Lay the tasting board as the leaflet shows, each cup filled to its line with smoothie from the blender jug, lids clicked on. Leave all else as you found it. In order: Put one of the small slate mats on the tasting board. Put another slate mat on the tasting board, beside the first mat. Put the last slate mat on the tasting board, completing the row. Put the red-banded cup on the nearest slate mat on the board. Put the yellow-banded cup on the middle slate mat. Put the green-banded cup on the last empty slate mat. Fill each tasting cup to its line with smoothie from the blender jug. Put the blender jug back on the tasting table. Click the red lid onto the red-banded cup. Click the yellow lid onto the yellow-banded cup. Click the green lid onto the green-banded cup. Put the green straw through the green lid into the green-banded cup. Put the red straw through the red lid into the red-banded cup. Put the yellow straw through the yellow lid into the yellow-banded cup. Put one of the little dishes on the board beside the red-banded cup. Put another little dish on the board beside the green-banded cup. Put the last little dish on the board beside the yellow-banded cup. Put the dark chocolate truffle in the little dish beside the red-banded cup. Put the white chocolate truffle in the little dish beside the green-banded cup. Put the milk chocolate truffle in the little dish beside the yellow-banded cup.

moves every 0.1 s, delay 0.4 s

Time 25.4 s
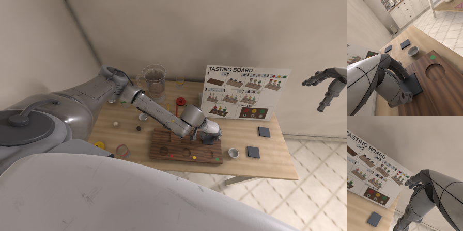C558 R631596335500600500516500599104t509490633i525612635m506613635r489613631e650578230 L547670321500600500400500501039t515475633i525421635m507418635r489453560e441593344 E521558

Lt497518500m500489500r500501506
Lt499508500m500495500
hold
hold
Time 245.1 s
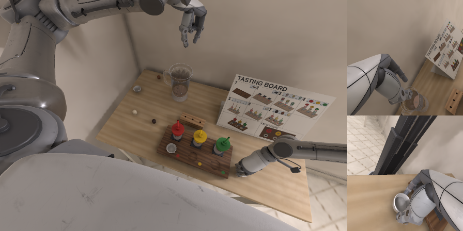C558 R585674280500600500408500460031t513515634i517577635m507548577r489544568e649556257 L516566369500600500423500436012t515469634i517429635m507453580r489456571e411542350 E521558

R452480511500510499500t501511499m500500497r500501497e490496525
R448490511500511500500t501512499m500500497r500501497
R448498510500511501500t501512499m500501497
R457507507501509502500t501512499r500501499
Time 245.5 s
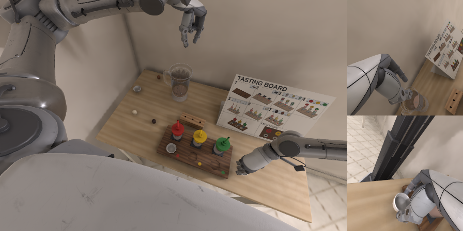C558 R580663281500600500407500462030t513517634i516579636m507548572r489544564e650550257 L516566369500600500423500436012t515469634i517429635m507453580r489456571e411542350 E521558

R473516504501507501500t501512499
R488516501501505501500t501512499
R495509499t501512498
Rt501512498
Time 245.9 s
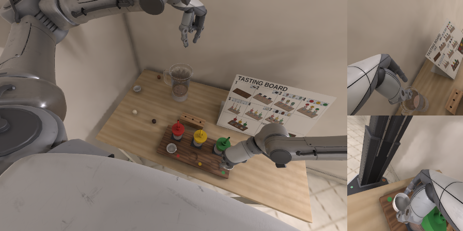C558 R560658286501600499403501476030t513517634i516579636m507548569r489546561e645553266 L516566369500600500423500436012t515469634i517429635m507453580r489456571e412542350 E521558

Rt501512499
Rt501512499
R500500499t501512499
Rt501512499
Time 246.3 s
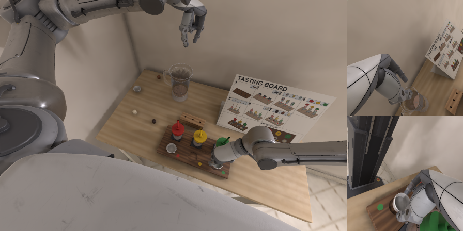C558 R553663288500600499401500483031t513517634i516579636m507549568r489546560e643564267 L516566369500600500423500436012t515469634i517429635m507453580r489456571e411542350 E521558

R501500499t501512499
Rt501512498
R500500499t501512498
Rt501512498
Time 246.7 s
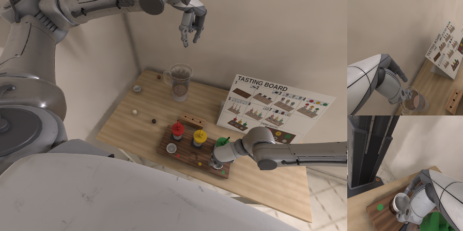C558 R553664288500600500401500483031t513517634i516579636m507549568r489546560e643564266 L516566369500600500423500436012t515469634i517429635m507453580r489456571e411542350 E521558

Rt501512499
Rt501512499
R499500499t501512499
R498505498t501512499
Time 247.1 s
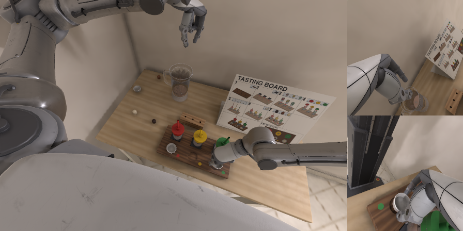C558 R553664288500600500401500483030t513517634i516579636m507549568r489546560e643564266 L516566369500600500423500436012t515469634i517429635m507453580r489456571e411542350 E521558

R497511498t501512499
R498513498t501512498
R499511499t501512498
R499506499t501512499
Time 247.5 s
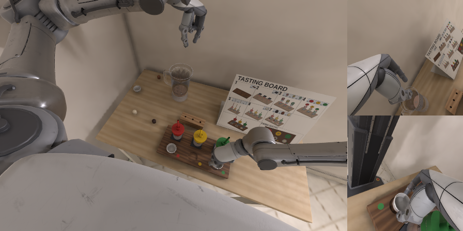C558 R553664288500600500401500483031t513517634i516579636m507549568r489546560e643564266 L516566369500600500423500436012t515469634i517429635m507453580r489456571e411542350 E521558

Rt501512499
Rt501512499
Rt501512498
Rt501512498
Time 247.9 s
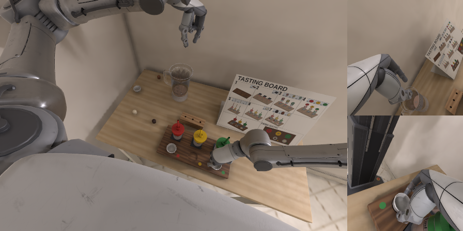C558 R552669288500600500401500483030t513517634i516579636m507549568r489546560e642568267 L516566369500600500423500436012t515469634i517429635m507453580r489456571e411542350 E521558

Rt501512499
Rt501512499
Rt501512499
R499498499t501512499
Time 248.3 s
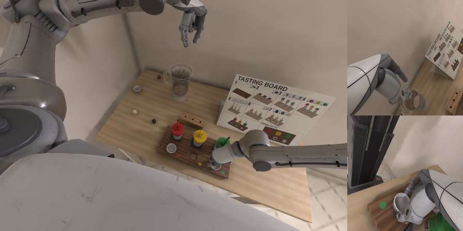C558 R552670288500600500401500483031t513517634i516579636m507549568r489546560e642568267 L516566369500600500423500436012t515469634i517429635m507453580r489456571e411542350 E521558

Rt501512499
Rt501512498
Rt501512498
Rt501512498
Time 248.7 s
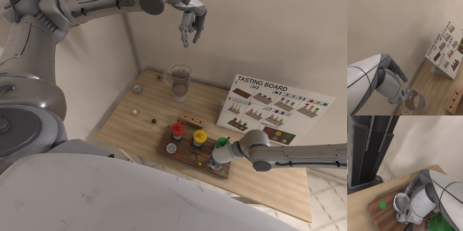C558 R552670288500600500401500483031t513517634i516579636m507549568r489546560e642568266 L516566369500600500423500436012t515469634i517429635m507453580r489456571e411542350 E521558

Rt501512499
Rt500512499
Rt500512499
Rt500506499i501494499 L500494502t499504500i499496500
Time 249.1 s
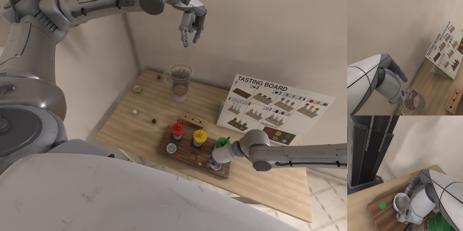C558 R552669288500600500401500483030t513517634i516579636m507549568r489546560e642568267 L516566369500600500423500436012t515469634i517429635m507453580r489456571e411542350 E521558

Rt500500499i500500501 L501484508t499508500i500492500
Rt500499500i500501500 L504479520500499500500t499510500i500490500
L508482537t498510500i500489500
R500500499t500499500i500500499 L507494548500495500500t498510500i499490500
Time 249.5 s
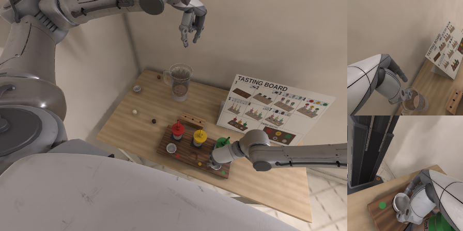C558 R552669288500600500401500483031t513517634i516579636m507549568r489546560e642568267 L516566369500600500423500436012t515469634i517429635m507453580r489456571e411542350 E521558

Ri500501500 L501508551501489500500t499510500i500490500
R500494499t499496500i500505500m500500501 L492521547501484499500
R499483498t499494500i500510500m500499506r500498505 L482532539501482499500
R503474498t499496500i500508500m500498508r500499506 L475539530501480500500
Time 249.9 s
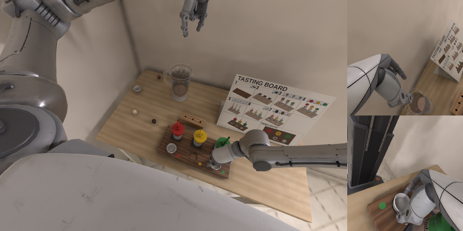C558 R552669288500600500401500483033t513515634i516580636m507549568r489546560e642568267 L518559379500600500424500436028t514480634i516418635m507453580r489456571e415539352 E521558

R511469499t500499500m500499508r500499506 L471542523502480500500
R523471500t500502500m500500506r500499506 L471542518502480500500
R536477501 L471543516501480500500
R545483502t500502500m499500502 L472542515501480500500e491520494
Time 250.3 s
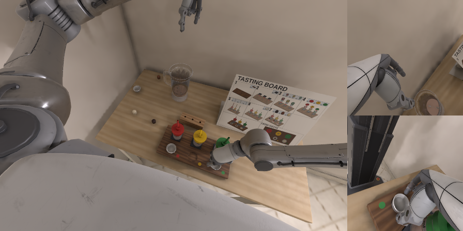C558 R552666287500600500401500483040t512511634i516586636m507548570r489546562e642566266 L515567398500600499438499422042t512489634i516408635m507453580r489456571e418543352 E521558

R549488502r500500501 L472541514501480501500
R549491502m500500501 L473540513500480501500
R550492502 L473540513500480500500
R550492503 L473539513501480500500
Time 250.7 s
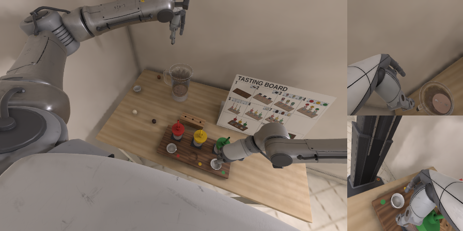C558 R562655288500600500401500483041t512511634i516590636m507547579r489544570e648551262 L504585408501600500463500407042t512489634i516408635m507453580r489456571e413553350 E521558

R550492503e506491478 L473538513501480500500
R548492503e504494483 L473538514501480501500
R545493503e503496486 L473539514500480501500
R538495501e502499490 L472540514500480500500
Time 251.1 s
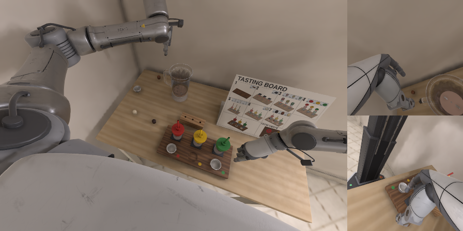C558 R583651290499600501401500483040t512512634i516590636m507547580r489544571e652541251 L492602414500600499492499400042t512489634i516408635m507453580r489456571e410562347 E521558

R529495501e501498494 L472539514501480500500
R518496501 L471540513501480501500
R508498501 L469541512501480501500
L466541508501480500500e508518496
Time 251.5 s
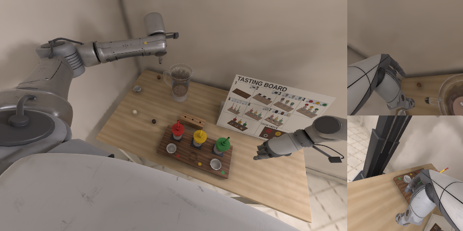C558 R603648291499600500401499483040t512512634i516590636m507547580r489544571e654538242 L481619421500600499521499402042t512489634i516408635m507453580r489456571e411570345 E521558

R499499499 L462539503501481500500
L458534493501481500500
L456526481500481500500
L457518472500483501500
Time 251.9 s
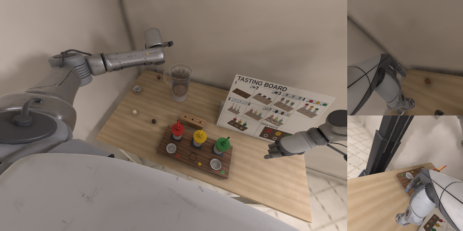C558 R612646292499600500401500483040t512512634i516590636m507547580r489544571e655537239 L468636427500600499548499412042t512489634i516408635m507453580r489456571e414579344 E521558

L460514467500486501500e475506483
L469515472500490500500e479505485
L479518483e489506490
L489516493
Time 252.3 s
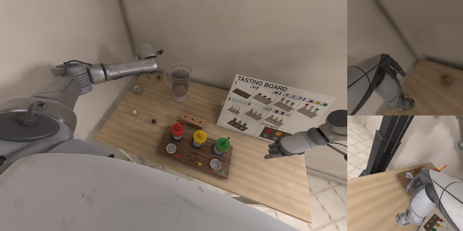C558 R612646292500600500401500483040t512512634i516590636m507547580r489544571e655537238 L452651424501600500571499429042t512489634i516408635m507453580r489456571e410585339 E521558

L496508497
hold
hold
hold
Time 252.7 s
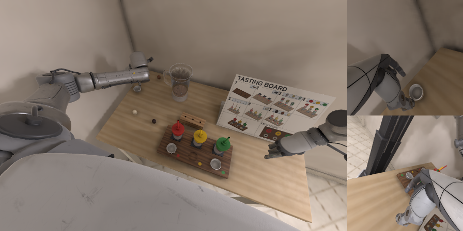C558 R612646292500600500401500483040t512512634i516590636m507547580r489544571e655537239 L439658414501600500581500441042t512489634i516408635m507453580r489456571e401588333 E521558

hold
hold
L499499500
hold
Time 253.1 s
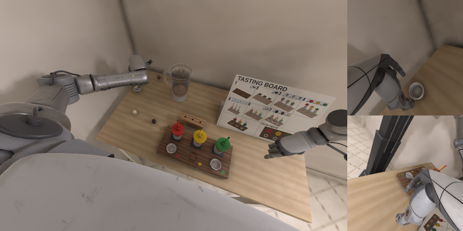C558 R612646292500600500401500483040t512512634i516590636m507547580r489544571e655537239 L437660413500600500580500441042t512489634i516408635m507453580r489456571e400589331 E521558

hold
hold
L500508500
L500518500
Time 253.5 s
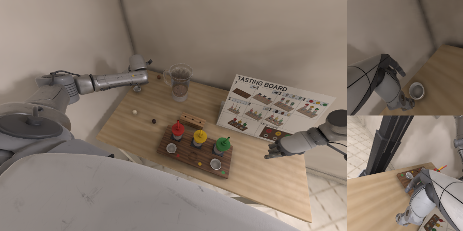C558 R612646292500600500401500483040t512512634i516590636m507547580r489544571e655537239 L437660413500600500580500441042t512489634i516408635m507453580r489456571e400589332 E521558

L500524500
L500523499
L500520499
L500516499
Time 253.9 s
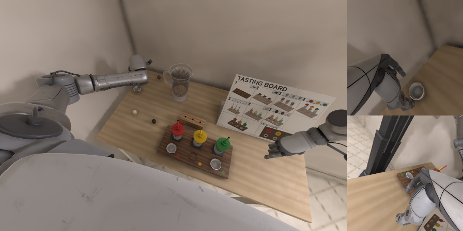C558 R612646292500600500401500483040t512512634i516590636m507547580r489544571e655537239 L437661414500600500580500441042t512489634i516408635m507453580r489456571e401589332 E521558

L500509498
hold
hold
hold
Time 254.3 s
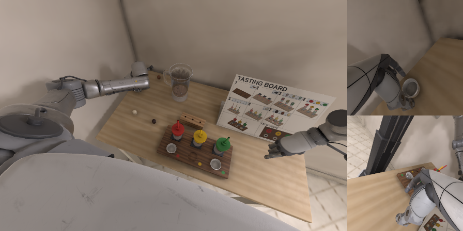C558 R612646292500600500401500483040t512512634i516590636m507547580r489544571e655537239 L437671414500600500580499441042t512489634i516408635m507453580r489456571e405594331 E521558

Lt501497500i500502500
Lt501494500i500505500
Lt502491500i500508500
L499499499t502491500i500510500
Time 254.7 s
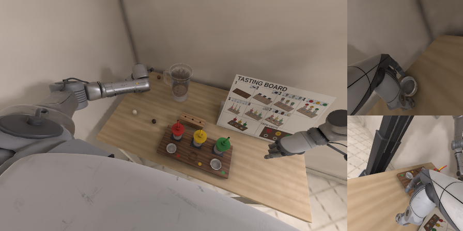C558 R612646292500600500401500483040t512512634i516590636m507547580r489544571e655537239 L438674414500600500580500441042t512489634i516408635m507453580r489456571e406596330 E521558

Lt501492500i500511500
Lt499504500i500501500
Lt499499499i500504499
Lt500493499i501507499m500500497r500500497
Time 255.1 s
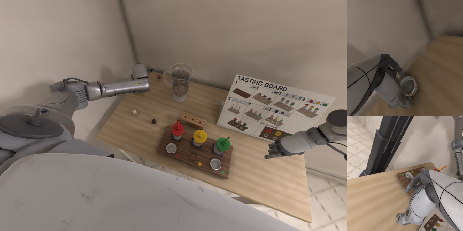C558 R612646292500600500401500483040t512512634i516590636m507547580r489544571e655537239 L438674414500600500580500441034t513484634i516413635m507453580r489456571e406596330 E521558

L500497499t500489499i501509499
L502487499t500490499m500500496r500500497e500493505
L505475500t501488498i501512498m500500497r500500497e498488507
L515464501t501488498m500500497r500500497e502487510
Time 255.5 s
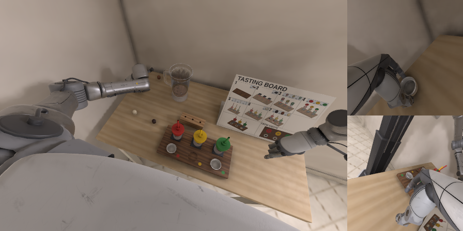C558 R612646292500600500401500483040t512512634i516590636m507547580r489544571e655537239 L437674414500600500580500441031t513483634i516418635m507453580r489456571e406596330 E521558

L527458502t501488498m500500497r500500497e510488513
L533455502t500489498m500500497r500499497e515488516
L535455502500502501500t500489498i501513498m500500497r500499497e517487517
L535455502499506501500t500489499m500500497r500499497e516486516
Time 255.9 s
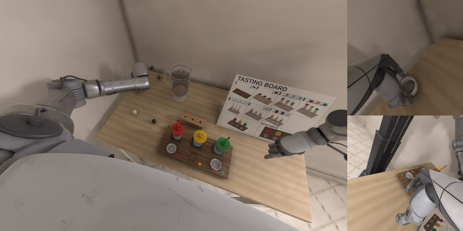C558 R612646292500600500401500483040t512512634i516590636m507547580r489544571e655537239 L438669414500600500580500441029t513481634i516419635m507453575r489456567e404593331 E521558

L535453503499510500500t500488499i501512498m500499497e514483516
L534454502500512499500t500488498r500499499e513482515
L534454502500512500500t500487498m500499498r499498499e514481515
L534454503499513500500t500488498m500499499
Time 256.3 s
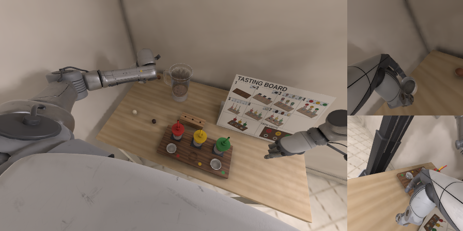C558 R612646292500600500401500483040t512512634i516590636m507547580r489544571e655537239 L451651415500600501580501440028t513481634i516419635m507453571r489455563e408587337 E521558

L534454505499513500500t500488498
L534455508500514500500t500488498
L530458510500513500500t500488498
L518473507500508499500t500488498
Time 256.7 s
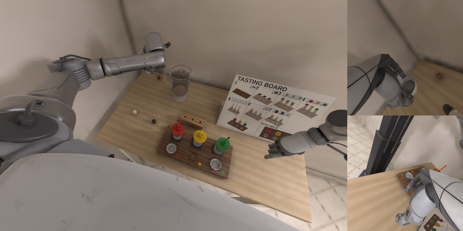C558 R612646292500600500401500483040t512512634i516590636m507547580r489544571e655537239 L466632416500600501569501428029t513481634i516419635m507452568r489454561e412580343 E521558

Lt500488498
Lt500488498
Lt500488498
Lt500488498
